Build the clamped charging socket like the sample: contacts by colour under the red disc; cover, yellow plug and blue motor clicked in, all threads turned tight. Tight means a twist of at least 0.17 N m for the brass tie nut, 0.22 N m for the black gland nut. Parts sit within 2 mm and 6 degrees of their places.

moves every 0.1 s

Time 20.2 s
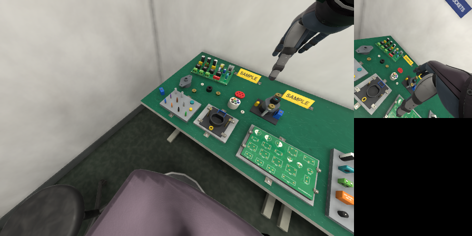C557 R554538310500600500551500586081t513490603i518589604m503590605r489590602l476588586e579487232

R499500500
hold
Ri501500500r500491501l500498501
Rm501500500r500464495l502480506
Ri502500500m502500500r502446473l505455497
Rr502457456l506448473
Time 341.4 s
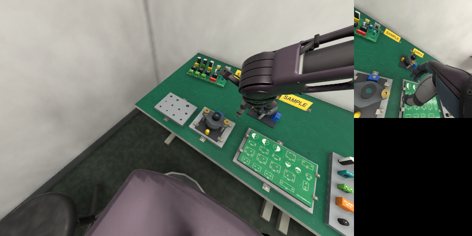C557 R557577304499600500588501547043t512512604i520567605m505567605r492534555l482533549e575494253

R528491479
R520494485
R512497492
R504499497
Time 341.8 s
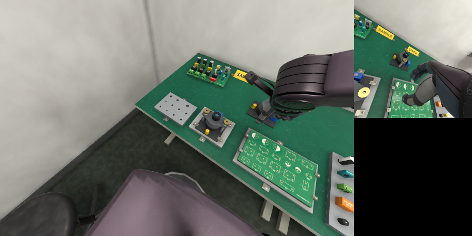C557 R566574298499600500588501547043t512512604i520567605m505567605r492534555l482533550e583494243

hold
hold
hold
R499499500
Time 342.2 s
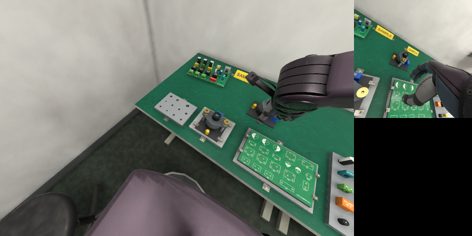C557 R567574297500600500588501547043t512512604i520567605m505567605r492534555l482533550e583494242

hold
hold
hold
hold
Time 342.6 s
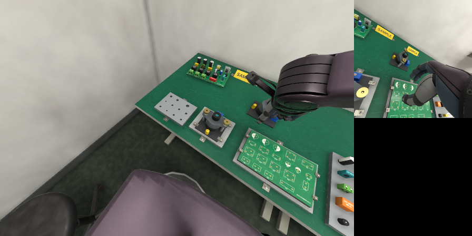C557 R567574297500600500589501547043t512512604i520567605m505567605r492534555l482533550e583494242

hold
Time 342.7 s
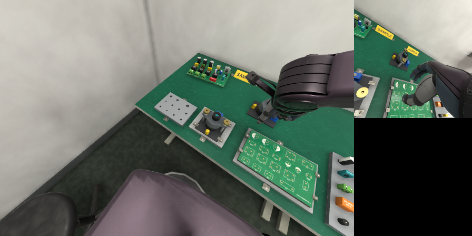C557 R567574297500600500589501547043t512512604i520567605m505567605r492534555l482533550e583494242

hold
hold
hold
hold
hold
hold
hold
hold
hold
hold
hold
hold
R499500500
done
